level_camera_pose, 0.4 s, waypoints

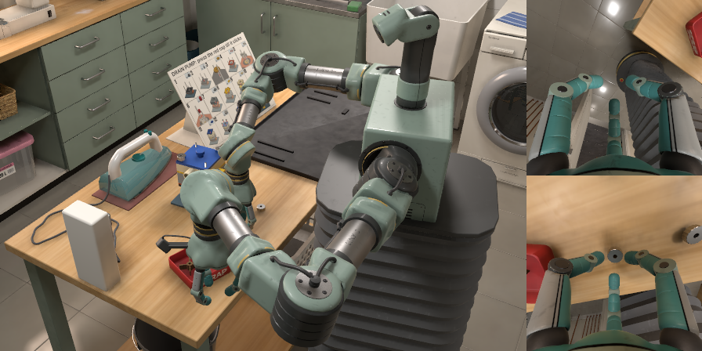R -69 1020 1239, 0 100 0, 98 0 22, 34, tips 0 -25 146, 21 13 147, -22 12 146. L -99 835 810, 0 100 0, -49 0 87, 37, tips 0 27 146, 23 -13 146, -23 -13 146. Base. Camera 1060, 0 57 82, 100 0 0
R483755560500600500598500522034t500500500i500500500m500500500 L475709453500600500451500587037t500500500i500500500m500500500 B500500500

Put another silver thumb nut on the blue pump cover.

R482761560500600500598500522023t500505500i494497500m504498500 L475709453500600500450500587037t500499500m500501500
